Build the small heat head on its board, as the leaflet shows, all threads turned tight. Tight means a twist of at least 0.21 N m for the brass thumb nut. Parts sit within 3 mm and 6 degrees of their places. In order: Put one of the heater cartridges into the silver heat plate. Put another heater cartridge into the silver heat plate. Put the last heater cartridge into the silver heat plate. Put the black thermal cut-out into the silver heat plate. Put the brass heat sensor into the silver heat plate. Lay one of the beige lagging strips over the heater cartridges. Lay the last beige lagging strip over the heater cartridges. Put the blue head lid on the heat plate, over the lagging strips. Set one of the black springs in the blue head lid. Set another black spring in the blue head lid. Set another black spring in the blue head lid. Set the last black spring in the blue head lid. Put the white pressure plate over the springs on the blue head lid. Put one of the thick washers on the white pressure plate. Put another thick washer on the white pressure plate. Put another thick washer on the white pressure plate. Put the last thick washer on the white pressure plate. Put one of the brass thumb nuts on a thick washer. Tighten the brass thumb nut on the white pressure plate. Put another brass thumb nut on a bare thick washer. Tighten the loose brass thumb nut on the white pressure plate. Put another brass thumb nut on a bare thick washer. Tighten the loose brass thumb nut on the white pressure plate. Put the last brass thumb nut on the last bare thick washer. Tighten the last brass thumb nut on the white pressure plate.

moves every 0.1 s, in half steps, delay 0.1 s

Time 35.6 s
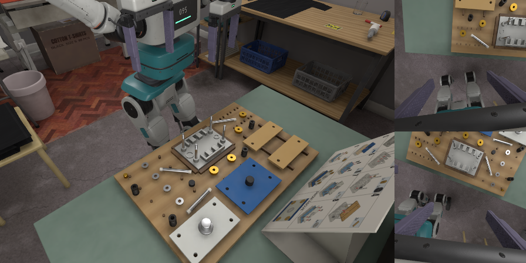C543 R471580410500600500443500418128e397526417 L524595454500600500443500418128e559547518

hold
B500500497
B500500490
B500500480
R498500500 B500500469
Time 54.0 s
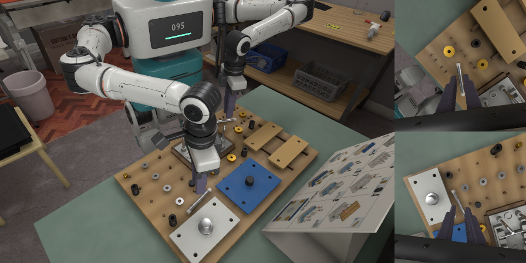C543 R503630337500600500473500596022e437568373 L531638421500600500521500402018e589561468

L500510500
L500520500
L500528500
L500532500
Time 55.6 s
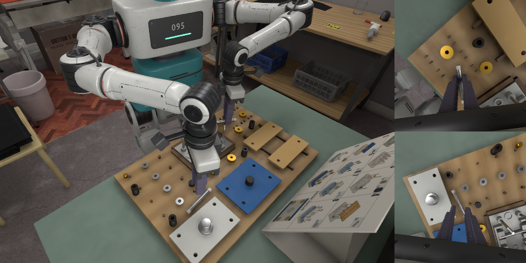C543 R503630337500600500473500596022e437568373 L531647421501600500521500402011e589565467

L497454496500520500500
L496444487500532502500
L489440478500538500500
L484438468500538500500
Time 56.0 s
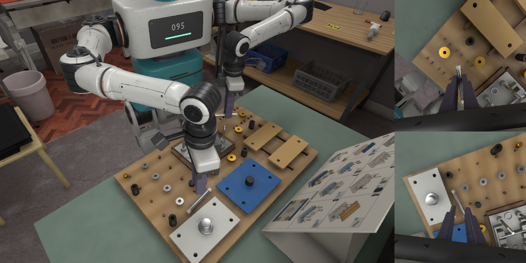C543 R503630337500600500473500596022e437568373 L530637419500600500506500400011e588561467

R500500500 L477442457502536500500
L474452448502536500500e462474463
L473462442500538500500e459484459
L471470438498538500500e457496456
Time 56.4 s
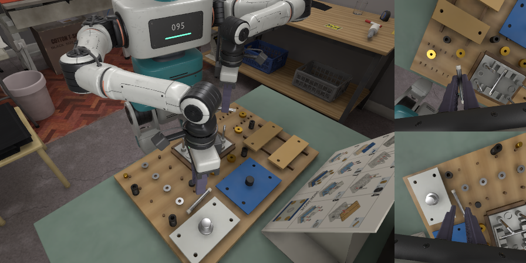C543 R503630337500600500473500596022e437568373 L526625410500600501477501403011e582556461

L468484436498538500500e453500456
L470498436498536500500
L473514444500536500500
L479528457500538500500
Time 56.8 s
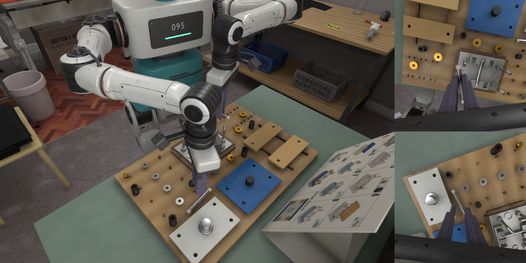C543 R503630337500600500473500596022e437568373 L519621397500600500450500413011e571556451

L488542470498536500500
L492550483498532500500
L497548492498520500500
L500540498
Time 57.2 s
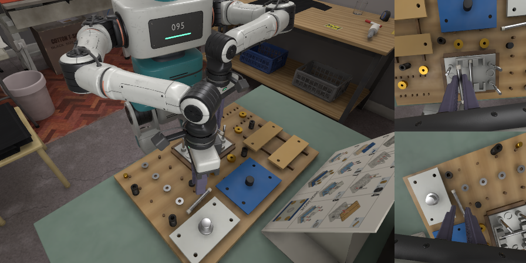C543 R503630337500600500473500596022e437568373 L516629390500600501429501430011e566561445

L500524500
hold
hold
hold
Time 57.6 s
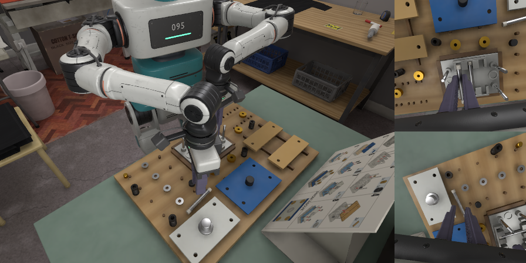C543 R503630337500600500473500596022e437568373 L516635389501600500426500432011e566564445

L500512500
L500524502
L500526502
L500518500
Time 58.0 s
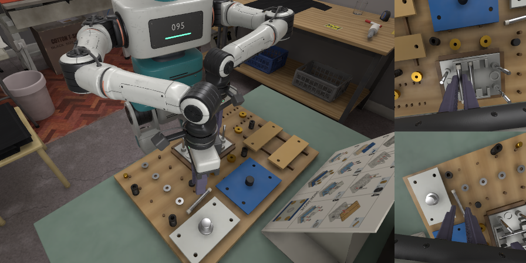C543 R503630337500600500473500596022e437568373 L516638389500600500427500432011e566566445

L500512500
L500510500
L500514500
L500516500
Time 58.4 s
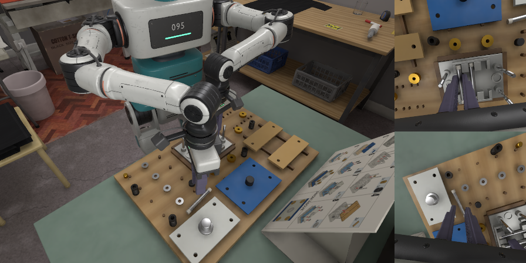C543 R503630337500600500473500596022e437568373 L516641389501600500427500432011e566567444

L500510500
hold
hold
L500500500500502500505
hold
